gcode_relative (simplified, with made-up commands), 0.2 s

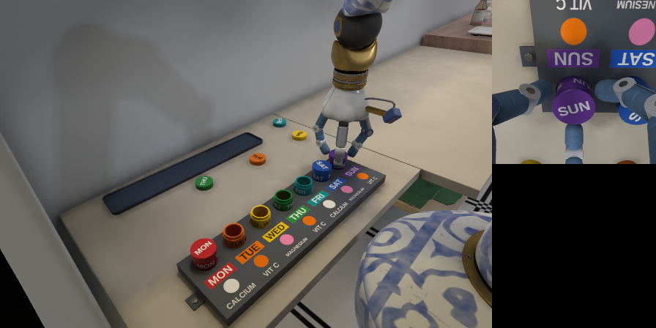R 402 -156 48, 1 0 -100, 50 86 0, 44, tips 0 -30 146, 26 15 146, -26 15 146. Base. Camera 132 347 395, 62 -55 -56, -69 -72 -5

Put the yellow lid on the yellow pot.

G91 G1 X0.6 Y-0.3 Z12.9 A0.0 B0.0 C0.0 S46.9
M100 (thumb) 0.0 -1.2 0.0
